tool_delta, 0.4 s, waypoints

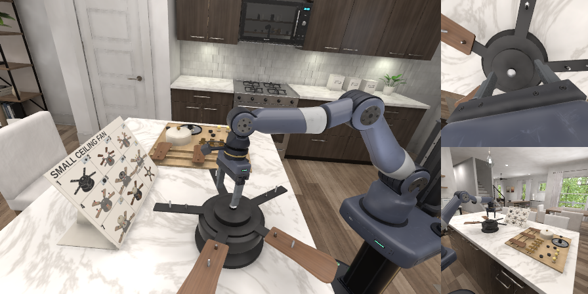R 52 433 517, -9 99 -13, -46 7 88, 84. Base. Camera 614, 3 47 88, 100 -7 0

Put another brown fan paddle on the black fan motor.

R424599487478492569500 B500500500
